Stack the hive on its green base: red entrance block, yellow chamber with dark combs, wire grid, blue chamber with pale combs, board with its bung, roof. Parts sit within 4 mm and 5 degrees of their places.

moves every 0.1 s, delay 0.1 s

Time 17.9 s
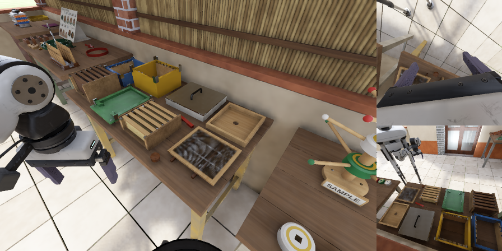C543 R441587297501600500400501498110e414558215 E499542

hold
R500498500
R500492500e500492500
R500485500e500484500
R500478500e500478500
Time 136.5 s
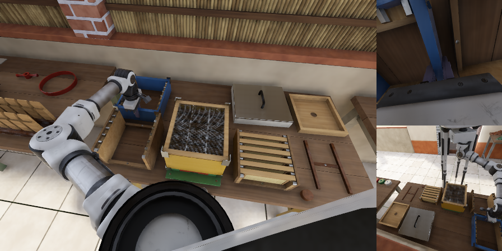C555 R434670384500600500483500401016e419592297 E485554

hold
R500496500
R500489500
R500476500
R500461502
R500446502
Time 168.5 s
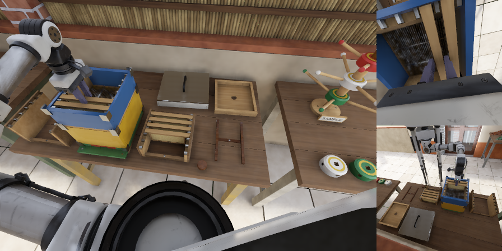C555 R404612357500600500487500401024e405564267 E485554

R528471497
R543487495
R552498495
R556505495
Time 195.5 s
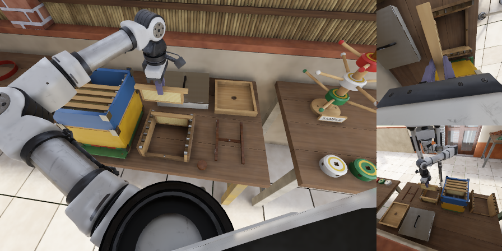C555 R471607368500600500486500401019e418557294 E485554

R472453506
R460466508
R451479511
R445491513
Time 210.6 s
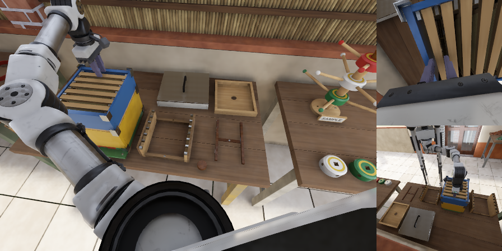C555 R409606390500600500487500401024e423559301 E485554

R541484501
R551497501
R556504501500500500506
R557506501
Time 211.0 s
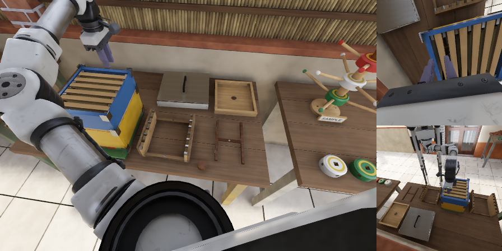C555 R427600390500600500487500401024e423557301 E485554

R557508501500499499500
R557511502
R556514502
R555517502500500500500
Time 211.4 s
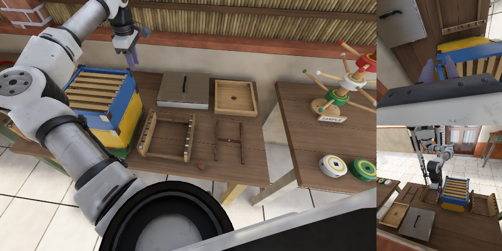C555 R451604391500600500488500401030e427558305 E485554

R554519501
R554521501
R553522501
R553522502
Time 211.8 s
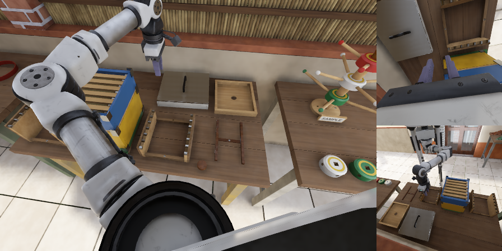C555 R473612391500600500488500401030e433561312 E485554

R553521502500499500500
R553522502
R553522501
R553522501
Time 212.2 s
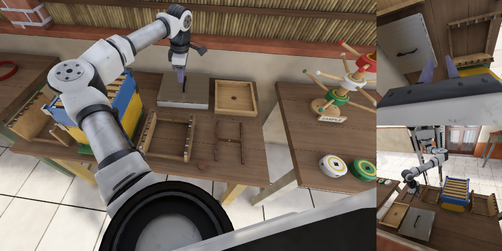C555 R496621392500600500489500401030e443565321 E485554

R553522502
R553522502
R553521502500499499500
R553521501
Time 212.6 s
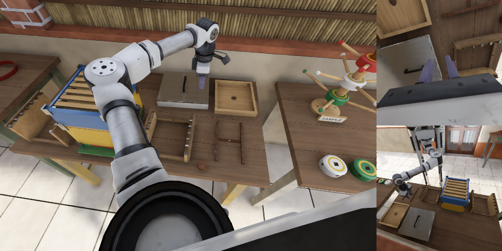C555 R518630393500600500489500401030e456569329 E485554

R553522501
R554522502
R554522502
R553521502
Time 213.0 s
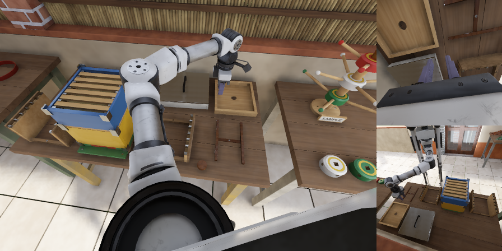C555 R537638393500600500490500401030e469573333 E485554

R548523501
R541526501
R528525501
R513518501
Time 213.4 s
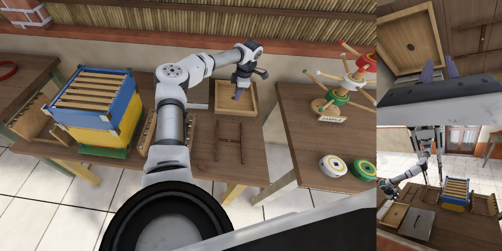C555 R559650393500600500489500401030e491580336 E485554

R503510500
hold
hold
hold
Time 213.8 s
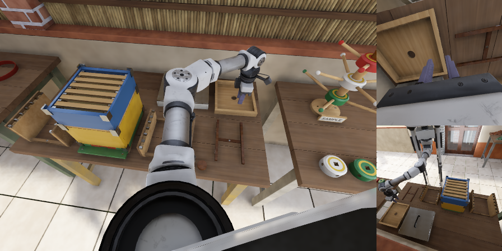C555 R561653393500600500489500401030e491582336 E485554

R499499501500499500500
hold
R500500500
hold
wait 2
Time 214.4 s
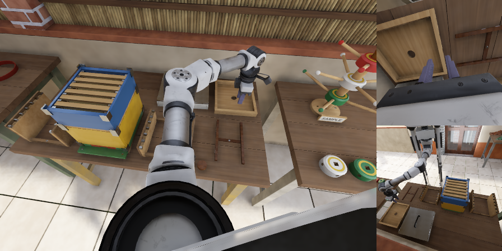C555 R561653394500600500490500400030e491581336 E485554

R500507500
R500515499
R501527498
R501534498
R501536498
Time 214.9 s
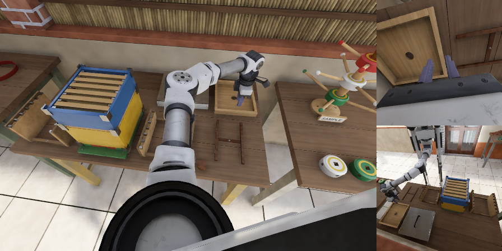C555 R561661393500600500490500400030e493586336 E485554

R500531499
R500525500
R500521500
R500514500
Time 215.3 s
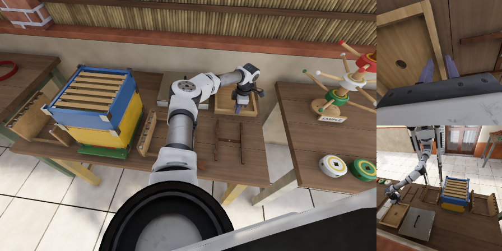C555 R561673393500600500490500400030e495592335 E485554

R500507500
R500502500
R500500500
hold
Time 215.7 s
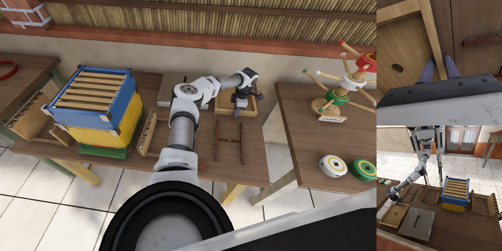C555 R561676393500600500490500400030e495593335 E485554

hold
R500500500500500500470
hold
hold
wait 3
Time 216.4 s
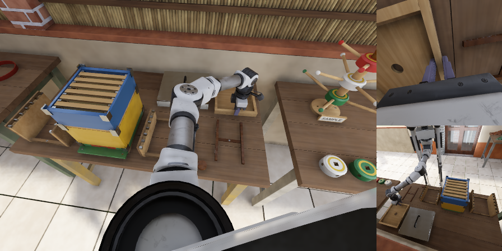C555 R561676393500600500490500400014e495593335 E485554

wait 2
R500497500
R500493500
R500488501
R500484501
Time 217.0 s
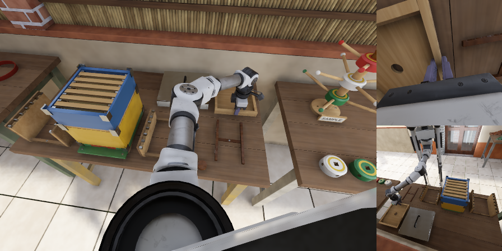C555 R561675392500600499490499400013e495592335 E485554

R500485501
R500489500
R501494500502501500500
hold
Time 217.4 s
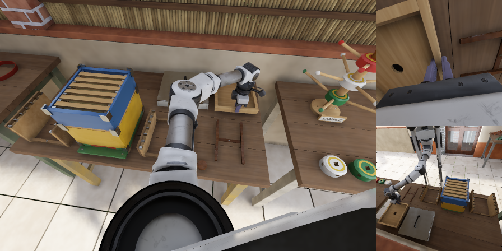C555 R561670392500600499490499400013e494590335 E485554

R500498501502500500500
hold
hold
R500499500502500499500
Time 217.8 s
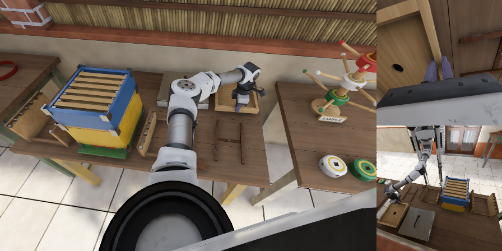C555 R561670393500600500490500401013e494590335 E485554

hold
hold
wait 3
R501499501
hold
